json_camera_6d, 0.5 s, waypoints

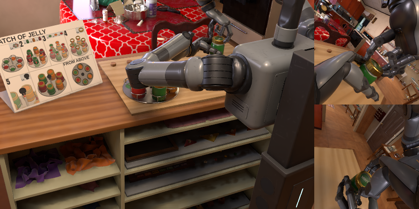R 278 -302 1677, -5 84 54, 89 29 -36, 51, tips 17 13 124, 27 80 125, 6 80 125, -14 43 56. L 275 -259 1700, 97 22 11, -3 54 -84, 94, tips 17 9 123, 29 -102 125, 6 -103 125, -13 -40 66. Base. Camera 870, 4 -84 -54
{"right": {"position": [0.278, -0.302, 1.677], "rotation": [0.458, -0.465, 0.758, 0.888, 0.285, -0.361], "gripper": 0.051, "thumb": [0.017, 0.013, 0.124], "index": [0.027, 0.080, 0.125], "middle": [0.006, 0.080, 0.125], "ring": [-0.014, 0.043, 0.056]}, "left": {"position": [0.275, -0.259, 1.700], "rotation": [0.245, -0.812, -0.530, -0.026, 0.541, -0.841], "gripper": 0.094, "thumb": [0.017, 0.009, 0.123], "index": [0.029, -0.102, 0.125], "middle": [0.006, -0.103, 0.125], "ring": [-0.013, -0.040, 0.066]}, "base": [0.000, 0.000, 0.000]}

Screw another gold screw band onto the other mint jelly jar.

{"right": {"position": [0.278, -0.302, 1.676], "rotation": [0.466, -0.462, 0.755, 0.884, 0.290, -0.368], "gripper": 0.036, "thumb": [0.019, 0.043, 0.117], "index": [0.026, 0.066, 0.123], "middle": [0.006, 0.064, 0.121], "ring": [-0.013, 0.043, 0.056]}, "left": {"position": [0.276, -0.260, 1.700], "rotation": [0.246, -0.811, -0.531, -0.034, 0.540, -0.841], "gripper": 0.083, "thumb": [0.017, 0.000, 0.123], "index": [0.028, -0.095, 0.125], "middle": [0.006, -0.096, 0.125], "ring": [-0.013, -0.040, 0.066]}, "base": [0.000, 0.000, 0.000]}
